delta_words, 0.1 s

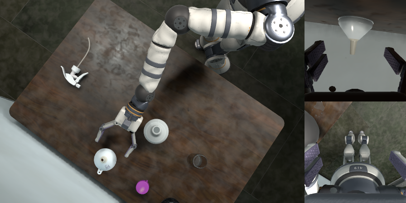R 99 909 522, 0 100 0, -16 0 99, 120. L -136 1183 13, -51 37 -78, 86 11 -50, 105. Camera 1252, 0 99 15, 100 0 0

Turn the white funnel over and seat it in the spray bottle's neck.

R right 0 open 1 L right 0 tipaway 0
